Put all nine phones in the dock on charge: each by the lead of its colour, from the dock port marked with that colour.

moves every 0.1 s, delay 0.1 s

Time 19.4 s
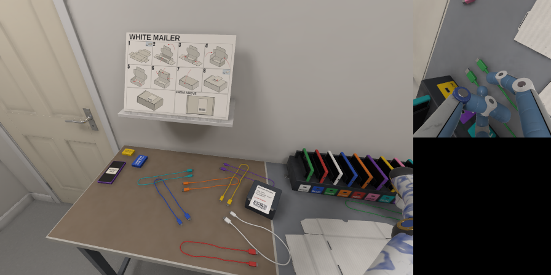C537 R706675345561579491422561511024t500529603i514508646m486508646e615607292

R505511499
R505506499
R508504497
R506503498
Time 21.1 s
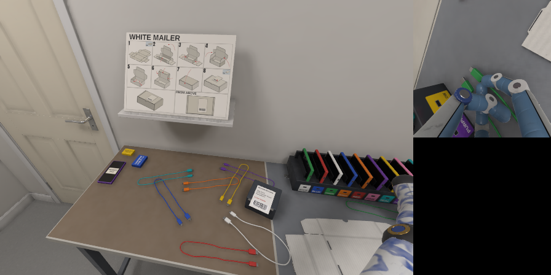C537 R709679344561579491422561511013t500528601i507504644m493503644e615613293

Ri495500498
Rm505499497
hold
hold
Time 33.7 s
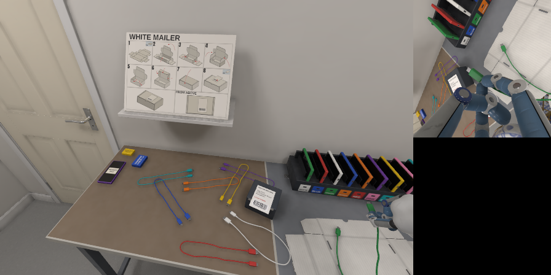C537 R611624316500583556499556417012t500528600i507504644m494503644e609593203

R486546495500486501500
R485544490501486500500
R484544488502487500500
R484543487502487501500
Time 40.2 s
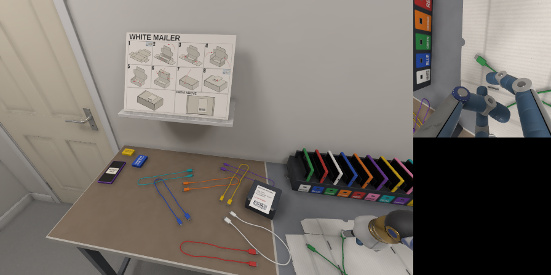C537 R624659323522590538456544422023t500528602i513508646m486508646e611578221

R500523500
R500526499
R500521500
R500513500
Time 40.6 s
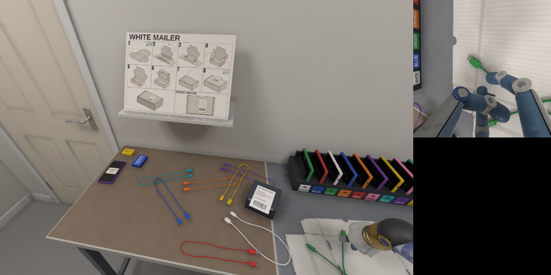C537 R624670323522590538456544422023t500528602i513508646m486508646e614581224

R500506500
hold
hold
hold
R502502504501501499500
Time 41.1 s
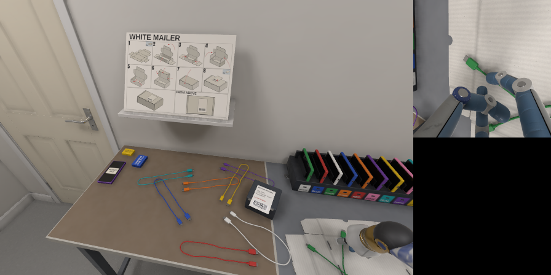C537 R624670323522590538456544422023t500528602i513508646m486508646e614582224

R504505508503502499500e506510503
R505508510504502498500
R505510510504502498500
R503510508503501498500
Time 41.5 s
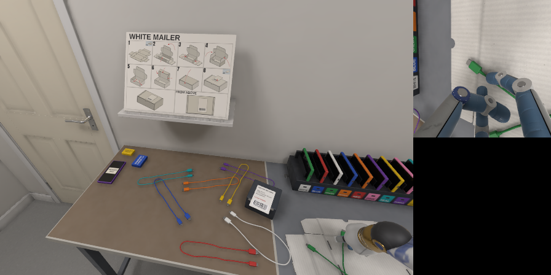C537 R626673327525587542455549425023t500528602i513508646m486508646e617586226

R502509504
R502508502
R502508502
R501505502
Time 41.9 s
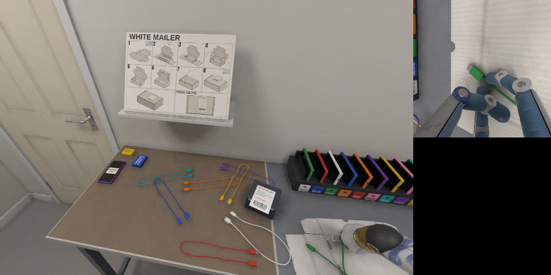C537 R627677328526587543455550426023t500528602i513508646m486508646e619589228

Rm500501501
Ri501502502m500502502
R500502500i501503502m500503502
Rt500500499i500503502m499505502
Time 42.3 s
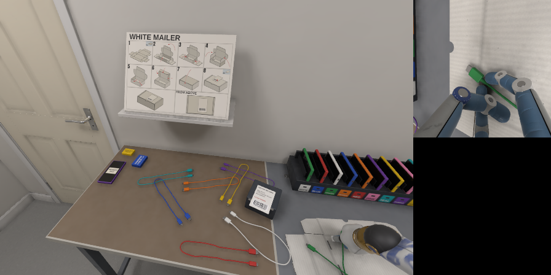C537 R627677329526587543455550426021t500528602i513506646m487506646e619589228

R502500502i501505503m498506503
R503498503i501506502m497508502
R502500502
R501504501
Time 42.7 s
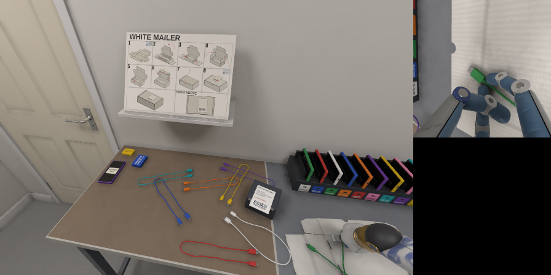C537 R628676329526587543455550426024t500528601i512510647m487510647e619588228

Rt500500501i502496498m500496498
R501504501i504494498m500494498
Ri505494499m500493499
Ri505496500m499496500
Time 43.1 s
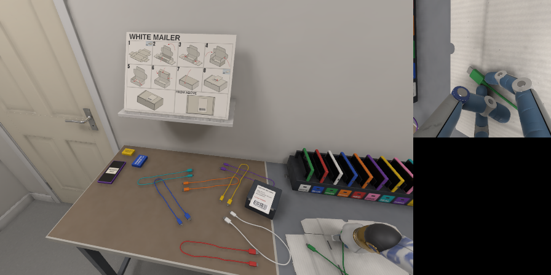C537 R628678329526587543455550426022t500528602i515504645m487504645e619589229

Ri500501501m499500501
Ri498504501m500504501
Ri492502500m509499498
Ri487501496m512498495
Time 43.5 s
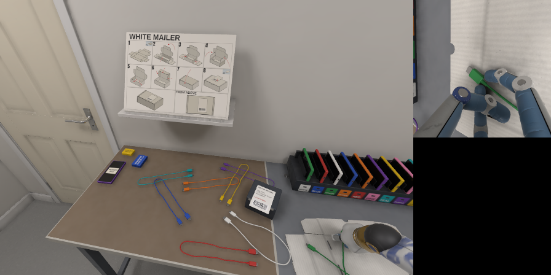C537 R628677329526587543455550426021t500528602i514505646m488505646e619589229

Ri485502495m513498494
Ri487499494m510496495
Rt500500498i489496494m510496494
Rm511496493
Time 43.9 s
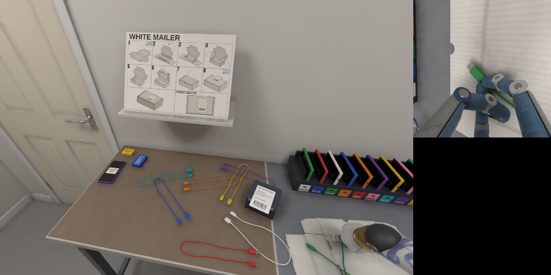C537 R628678329526587543455550426012t500528601i505505643m493502644e619589229

Ri491497495
Rm512499493
hold
Rt500500501
hold
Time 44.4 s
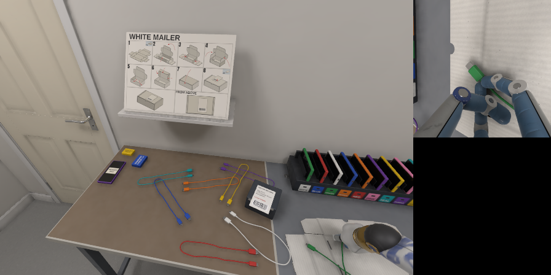C537 R628678329526587543455550426011t500528601i505504643m493501643e619589229

hold
hold
R500497500t500499497
R500493500t500499498
R500489500t500500499
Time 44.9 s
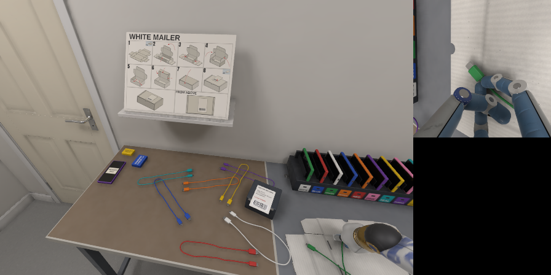C537 R628676329526587543455550426011t500527599i505504643m493501643e619588229

R500487500
R500489500t500501501
R500492500t500500501e498497498
Re500501498
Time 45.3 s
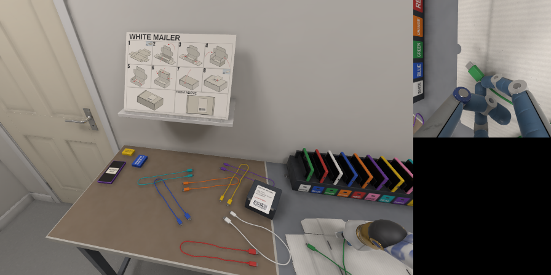C537 R628672329526587543455550426012t500528600i505504643m493501643e617585228

R500499500
hold
hold
R500497500
R500492500
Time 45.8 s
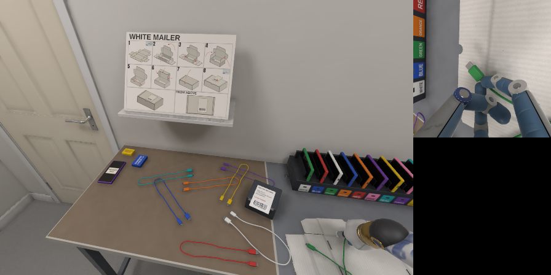C537 R628671329526587543455550426011t500528601i505504643m493501643e617585227

R500485500
R500480500
R500480500
R500484501
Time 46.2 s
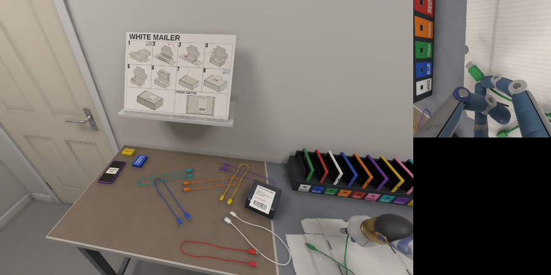C537 R628663329526587543455550426011t500528601i505504643m493501643e614580226

R500491501
R500497500
hold
hold
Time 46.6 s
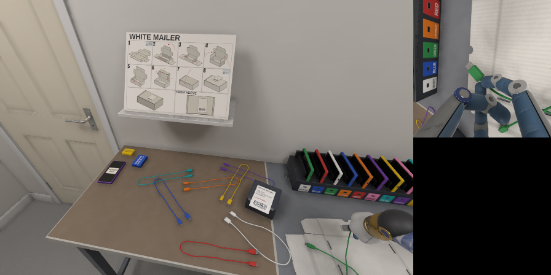C537 R628662329526587543455550426011t500528601i505504643m493501643e613579226

hold
R501502501500498500500
R503506505499495501500
R506511510499491502500e505503511
R508513515499487502500e503497518
R509513519498484501500e503495524
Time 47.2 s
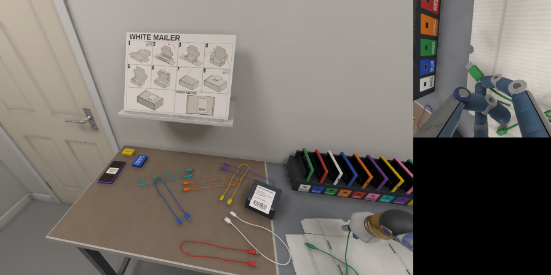C537 R630665332520588544461548421011t500528601i505504643m493501643e615580230

R510510523498483501500e503496529
R510506525498483502500e503497531
R510502527498483501500e503499533
R511499529498484501500e503500535
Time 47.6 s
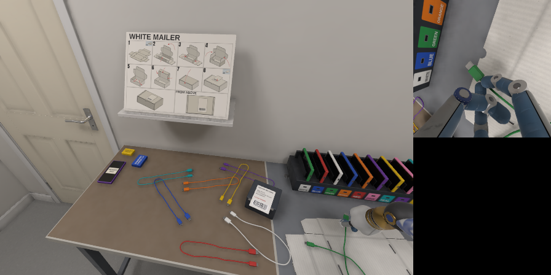C537 R633669342506590544481544412011t500528601i505504643m493501643e617579243

R511496531498485501500e501501537
R510494529498486500500e499501535
R508493524499489500500e498501529
R505494516500493500500e498501520
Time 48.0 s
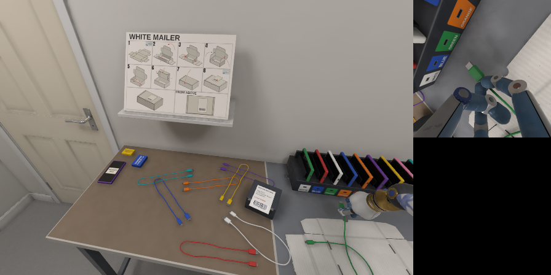C537 R637668355496591541500541409011t500528601i505504643m493501643e617580258

R503496508500496500500e498500510
Re499500504
hold
R500500500
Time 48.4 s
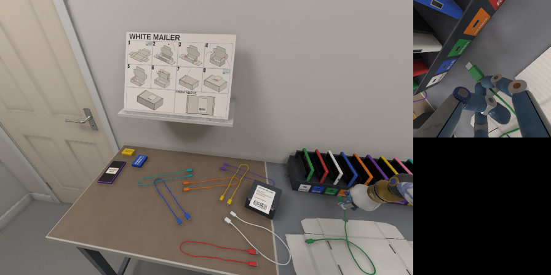C537 R638666358493591541505541409011t500528601i505504643m493501643e616580261

hold
R500500501
R500501503
R501502507
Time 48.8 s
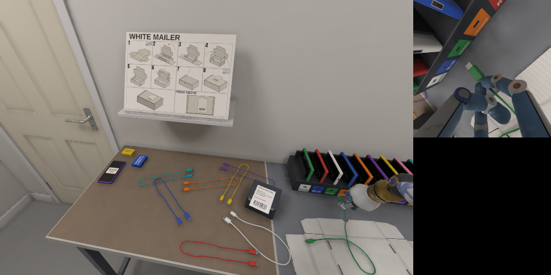C537 R639666359493591541504541409011t500528601i505504643m493501643e616580261

R502503512
R502503513
R502503510
R501501506
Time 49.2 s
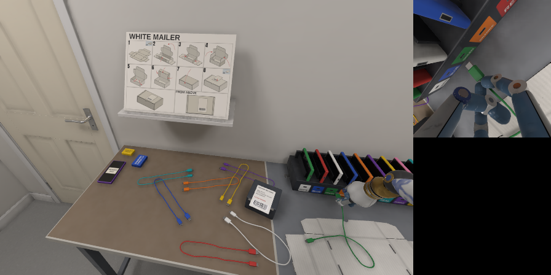C537 R639668363493591541504541409011t500528601i505504643m493501643e617583266

R500500503
hold
hold
hold
R500501506503501498500
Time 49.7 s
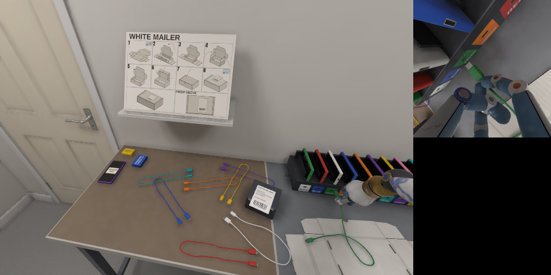C537 R639668364493591541504541409011t500528601i505504643m493501643e617583266

R500504511505502496500
R498505509
R497506504
R497506502
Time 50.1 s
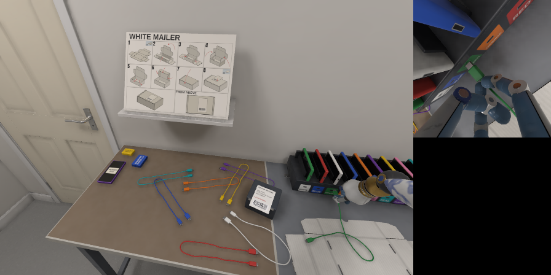C537 R639669367497589545504545411011t500528601i505504643m493501643e617583268

R497505502
R499502501
R501499501
R502497504
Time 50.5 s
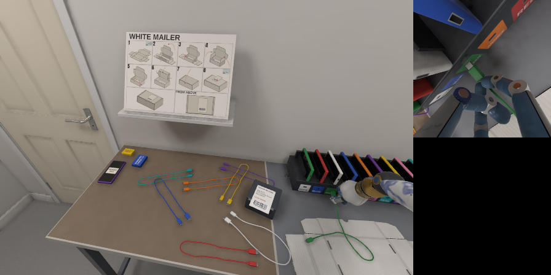C537 R638671368497589545504545411011t500528601i505504643m493501644e617584268

R501497507
R500498507
R500499505
hold
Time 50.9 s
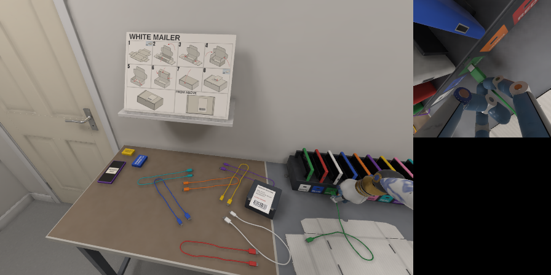C537 R639670369497590544504544411015t500528601i504509644m492505644e617584270

hold
R500500501
R499499497
R499498493
R500497491
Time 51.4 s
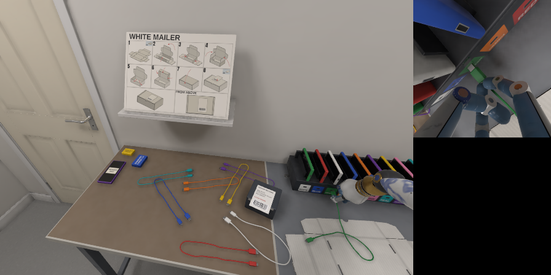C537 R638670368497589545504545411013t500528601i505506643m493502644e616583268

R502496491
R503495493
hold
hold
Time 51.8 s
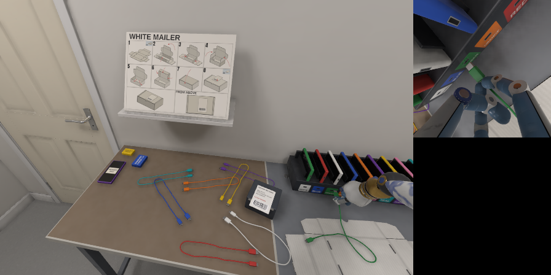C537 R639668365497589545504545411012t500528601i505505643m493501644e617582265

hold
R500501506496498500500
R500502511493497499500
R498504510494498499500
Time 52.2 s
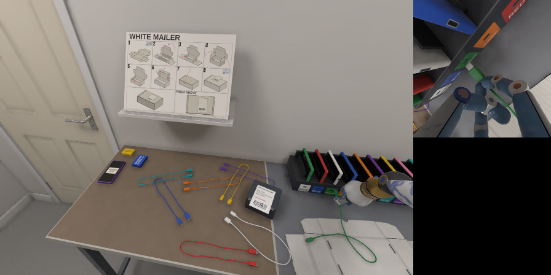C537 R639669367496591542506542409012t500528601i505505643m493501644e616584270

R497505504
R496505501
R497505501
hold
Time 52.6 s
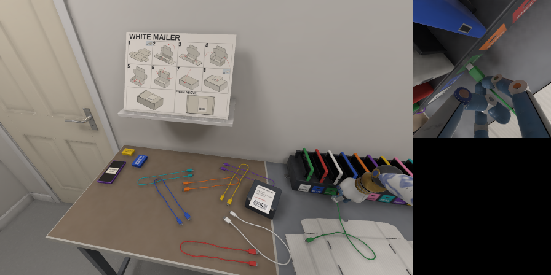C537 R638671368497592538507538408012t500528601i505505643m493501644e616585272

R501499501
R502497505
R501498507
R501499506
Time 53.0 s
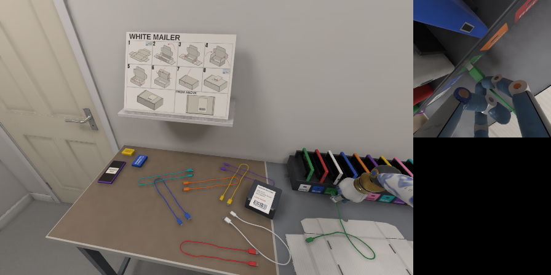C537 R638671369497592538507538408013t500528601i505506643m493503644e616585273

hold
hold
R500499503t500501501
R500499503502500500500
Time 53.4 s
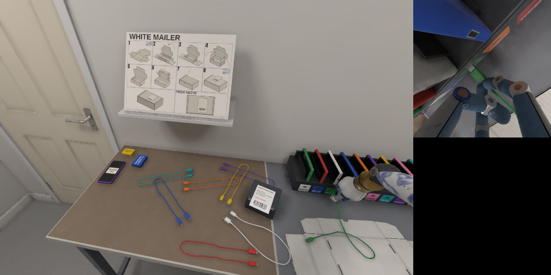C537 R639671370497593538507538408014t500528601i504508643m492504644e616585274

R501500502507503499500t500500498
R501500502513505499500
R501500501515506499500t500499498
R501500501516507499500
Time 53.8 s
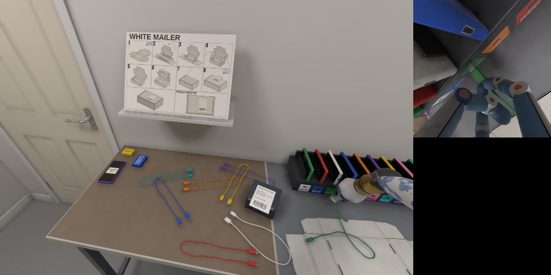C537 R639671370499588548504548412015t500528599i504508644m492505645e617584268

R501500501517507499500
R501499501517507499500
R501500501516507499500
R501500502516506499500
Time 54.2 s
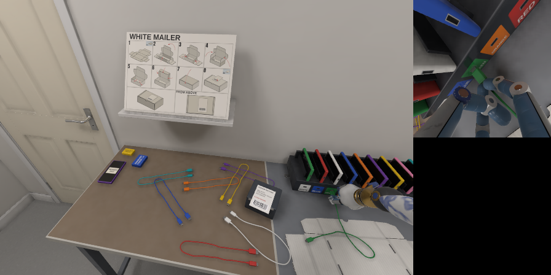C537 R638671370506575566496567426016t500528599i504509644m491507645e617581261

R502500502517506499500
R503500502516507499500
R502500504510505500500
R503500506
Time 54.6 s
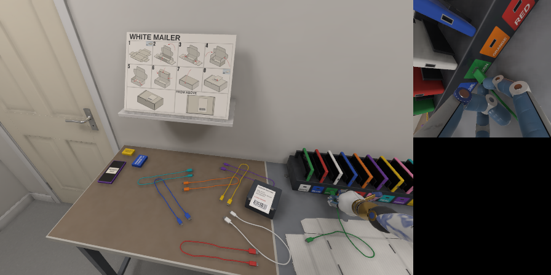C537 R639671369513559580491581442016t500527599i505507644m491507645e616580261

R503500507
hold
hold
R503498510t500500501i493496496
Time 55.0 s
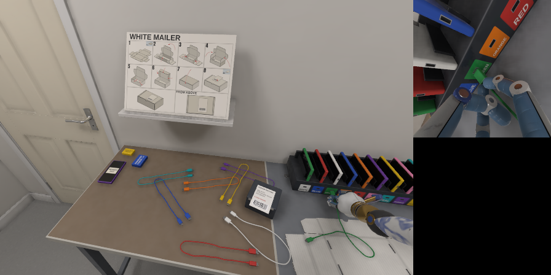C537 R639671370513559580490581442016t500528599i505508644m491507645e616580261

R504497514m509495495
R504497517t500500502
R504498517
R504499518
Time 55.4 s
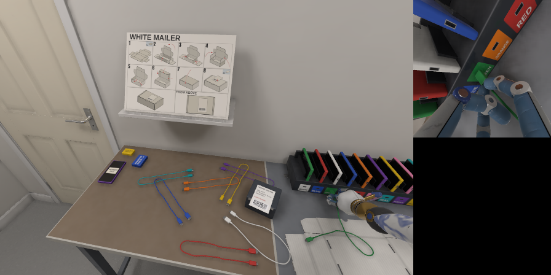C537 R639670372513559580490581442020t500528601i504510643m488511645e616580263

R504499519t500500498i496496498
R503499518m509493496
R502500516m509493496
R501501511
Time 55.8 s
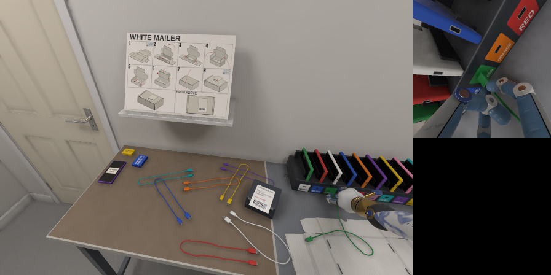C537 R640669373513560579490580441026t500528599i504515642m486515647e616580263

R500502506i497491499
R499503502
R499503499t500500502
R499501500502500499500i496495499m507496497
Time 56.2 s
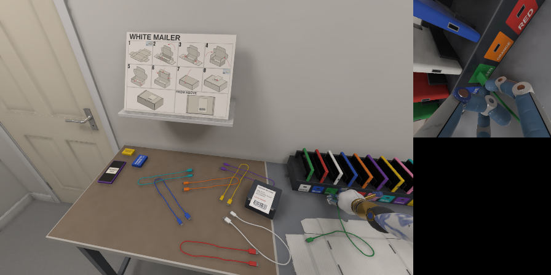C537 R639670371513559580490581442020t500528599i505510643m488510646e616579261

Rt500501502
Ri495498498
R500500502t500500498i496497498
Ri506503500m497497501
Rm496495501
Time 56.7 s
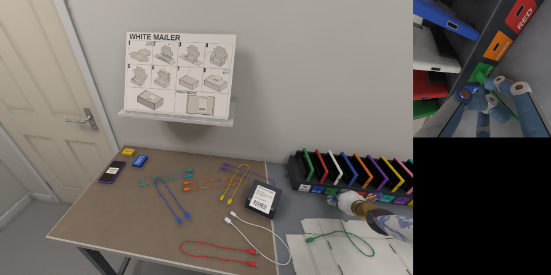C537 R639670370513558580491582443020t500528600i504509643m488509646e616579261

Ri506504500m494494502
Ri506504499m495494501
Rt500500501i502502500m498497501
Ri501500500m503501499
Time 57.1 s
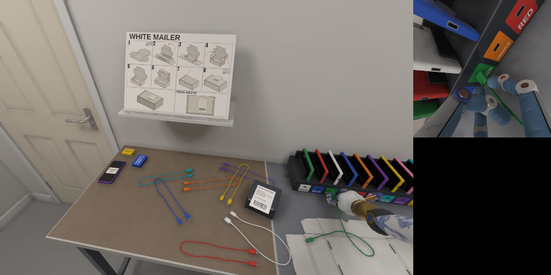C537 R639670371513557581491582443026t500528599i511513643m482503648e616579261

Rt500500502i500497502m504504499
Rt500500502i500496502m504504499
Rt500500502i501497502m506506498
Ri500498501m507507497
Rm508507497
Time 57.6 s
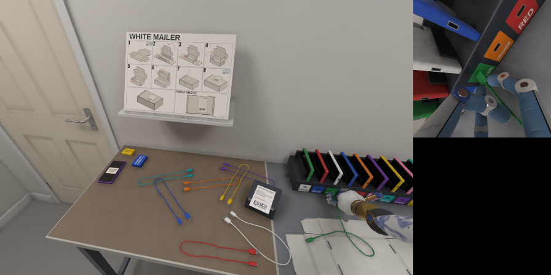C537 R639670371513557581491582443024t500528602i513510645m486509647e616579261

Rm506503498
Rm503498499
Rm500494501
R500496498m498490501
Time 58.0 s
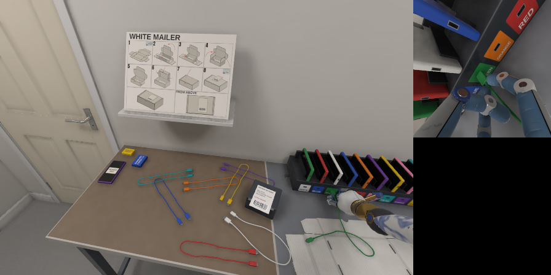C537 R639670371513557581491582443023t500528602i512510645m489511646e616579261

R500492497m497489501
R499486493m497489500
R498482489m498497500
R498483488i501499501m501505500
